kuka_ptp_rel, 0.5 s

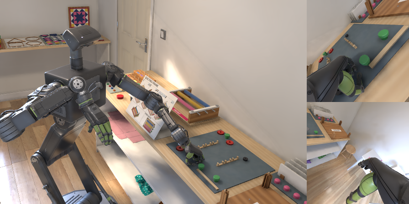R joints 96 69 -62 129 -101 98 -120, 401 -270 1172, 0 0 -100, 100 -8 0, 96, tips 15 -12 123, 21 106 124, 4 106 125, -13 107 122, -28 104 102. L joints 58 23 -71 58 25 -73 87, 633 243 803, 0 -1 -100, -71 -70 1, 12, tips 17 -28 106, 17 -67 108, 6 -43 74, -10 -40 66, -21 -40 59. Torso joints 461. Base. Camera 1108 -1086 1857, -45 78 -44, 85 52 6

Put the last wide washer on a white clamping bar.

L: PTP_REL {A1 -0.03, A2 0.01, A3 0.00, A4 0.10, A5 -0.03, A6 -0.06, A7 0.05}
L: GRIP(4.2)
L: SET_thumb({thumb_x 0.5, thumb_y -3.6, thumb_z 0.1})
L: SET_index({index_x 0.8, index_y 6.0, index_z 0.1})
